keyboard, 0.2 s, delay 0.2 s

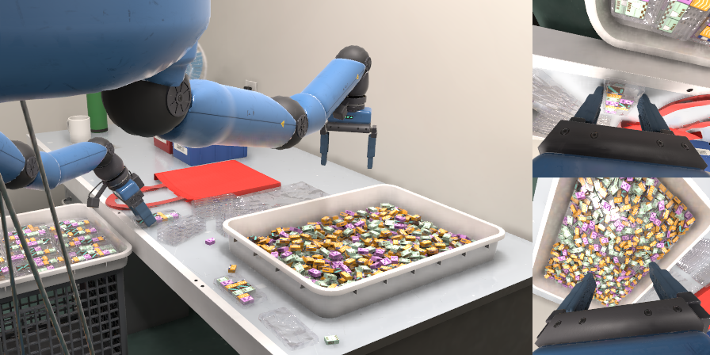R 192 413 1356, 0 100 0, -98 0 20, 94. L -315 626 1525, 41 87 28, -56 0 83, 61. Camera 1410, 0 32 95, 100 -2 0

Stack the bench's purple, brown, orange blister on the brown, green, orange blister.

L> a9 r6 s5 x9
